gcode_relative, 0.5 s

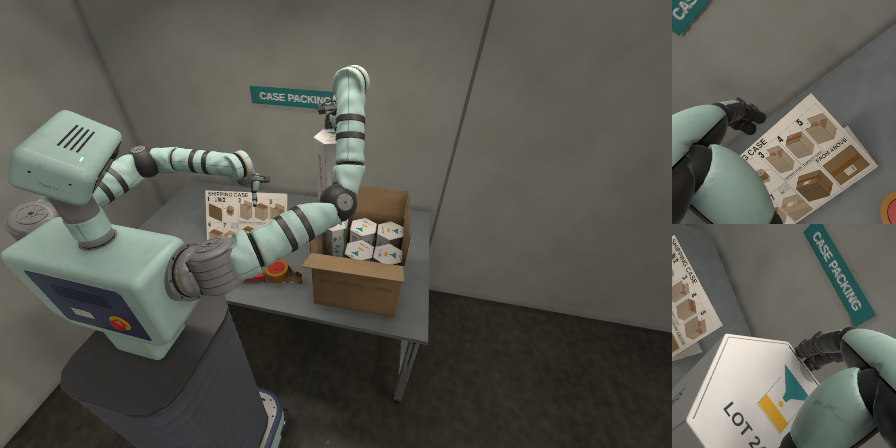R 512 -366 754, 0 0 -100, 85 53 0, 81, tips 14 -17 100, 18 98 99, 4 94 103. L 474 -99 526, 2 -2 -100, -96 -29 -2, 81, tips 13 32 89, 18 -110 90, 4 -111 90. Base. Camera -344 -592 1157, 74 19 -64, 25 -97 0

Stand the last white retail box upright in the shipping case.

T1 G91 G1 X8.9 Y8.9 Z-0.2 A0.0 B0.0 C0.5 S80.6
T1 M100 (thumb) -0.9 -0.4 1.1
T2 G91 G1 X-0.4 Y-0.5 Z0.1
